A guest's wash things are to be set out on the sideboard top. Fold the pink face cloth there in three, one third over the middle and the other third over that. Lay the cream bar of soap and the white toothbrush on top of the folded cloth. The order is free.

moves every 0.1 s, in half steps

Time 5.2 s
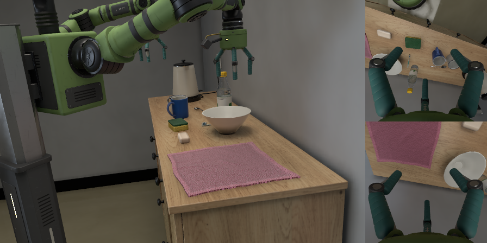C516 R538543504500600500419500558102e507487442 L463532588500600500419500558102e395486594

hold
R497504492500496500500
R491510483500488500493
R483520467500478500500
R476528454500470500494e496562448
R471534444500462500500e483552439
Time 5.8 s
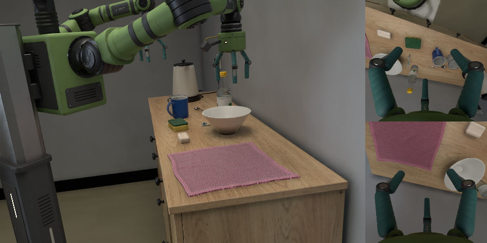C516 R536545500500600500414500551090e506492437 L463532588500600500419500558102e395486594

R467538438500456500500e469526438
R463542435498452500494
R460544429498452500500
R460546423498452500495
R459546421500450502500
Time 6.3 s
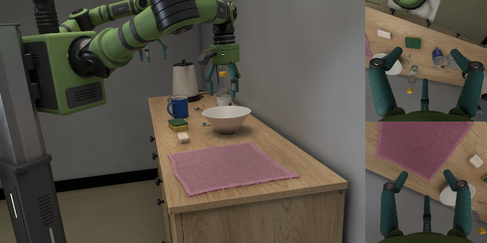C516 R530553488501600500402501521079e498492425 L463532588500600500419500558102e395486594

R459546421500450502494
R460546423500450502500
R460546423500450500495
R460546425500448500500
R460546425500448500494
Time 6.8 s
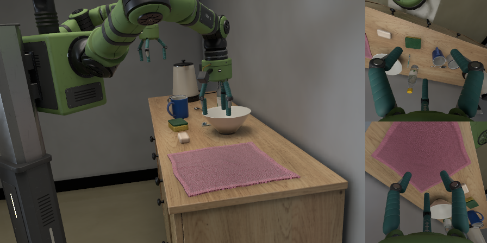C516 R523561474500600501400500491068e484487416 L463532588500600500419500558102e395486594

R460546425498448500500
R460546425498448500494
R460546425498448500500
R460546423500448500495
R460546423500450500500
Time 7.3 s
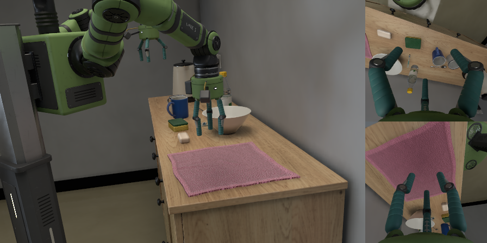C516 R514571458500600500412500453051e471485410 L463532588500600500419500558102e395486594

R460546423500450500494
R460546425498448500500
R462546425498448500495
R462546425498448500500
R462550427500452500497e451512484
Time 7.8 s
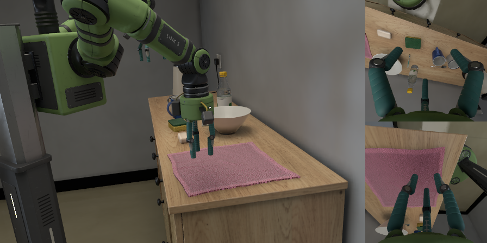C516 R506581443500600500433500426040e460485406 L463532588500600500419500558102e395486594

R464554431500460500500e459516485
R467558436500470500500e475514490
R472558446e498502500
R479550460e512494505
R486532477
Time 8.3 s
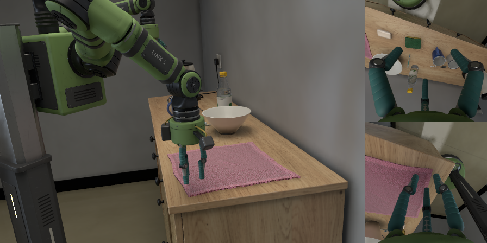C516 R500591431500600501448501414037e456487405 L463531588500600500419500558102e395486594

hold
R498504498
hold
hold
hold
R502504500498498500500
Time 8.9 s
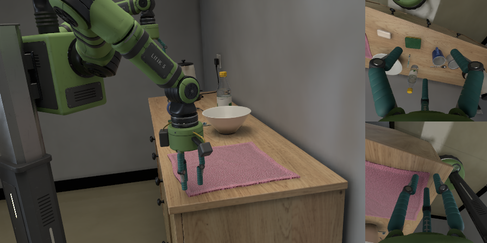C516 R499594429500600500449500414037e457486405 L463532588500600500419500558102e395486594

R502508500498496500500e514498505
R502512500500494500500e519496507
R504516500500494500500e525496508
R504516500500494500500e523498506
R504516500500494500500e525498506
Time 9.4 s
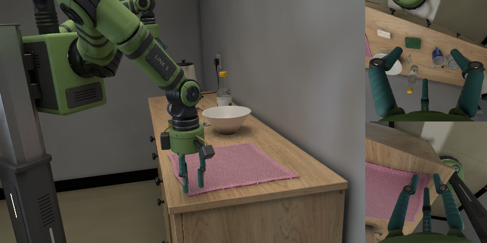C516 R500595429500600500451500413037e460486406 L463532588500600500419500558102e395486594

R502516500500494500500
R502516500
R500516500
R500516500
R500514500
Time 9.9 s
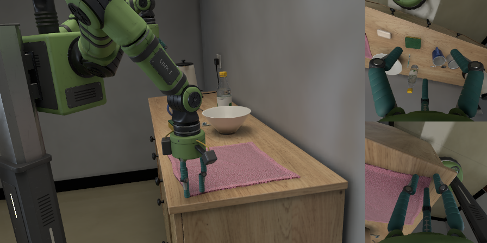C516 R500599429500600500454500411037e463487406 L463532588500600500419500558102e395486594

R500514500
R500516500
R500516500
R500500500
hold
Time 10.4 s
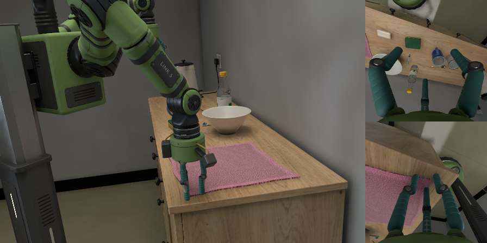C516 R500600430501600500454500411037e465488406 L463531588500600500419500558102e395486594

hold
hold
hold
hold
hold
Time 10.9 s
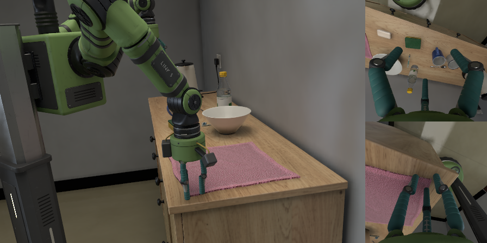C516 R500600429500600500454500411037e464487406 L463532588500600500419500558102e395486594

R500502500498500502491
hold
R502504502500500500483
R502504504500500500500
R504504504500500500490
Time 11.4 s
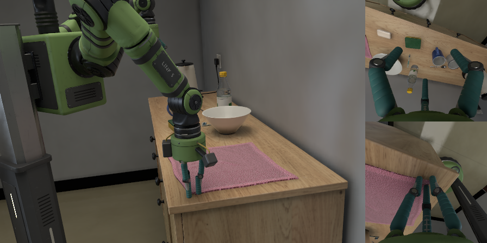C516 R500600430500600500454500411016e465488407 L463531588500600500419500558102e395486594

R504502506
R504504504500500500495
R504502506500500500495
hold
R502502506
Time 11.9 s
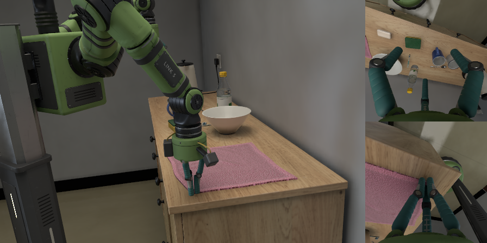C516 R501600431500600500454499411006e466488407 L463531588500600500419500558102e395486594

hold
hold
hold
R513488507500508500500
R523472512500514500500
R538452521500524500500
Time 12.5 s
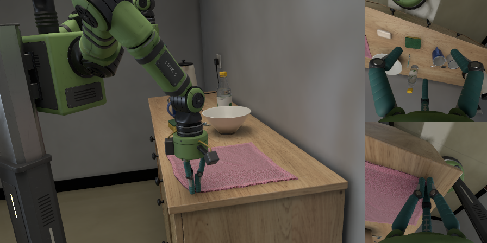C516 R502599432500600500451500413006e466488407 L463531588500600500419500558102e395486594

R548440526500532500500
R559436533500536498500e506492505
R567440539500540498500
R574452544500540500500
R580466548502540500500
